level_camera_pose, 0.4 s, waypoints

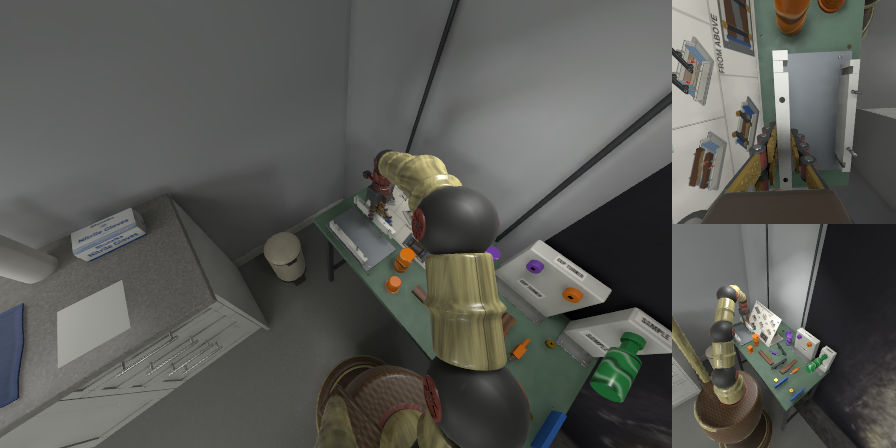R 158 755 543, -1 100 0, -80 0 -60, 17. Base. Camera 873, 0 84 55, 100 0 0
R540689386499600500420500440017 B500500500

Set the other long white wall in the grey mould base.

R540690386499600500420500440000
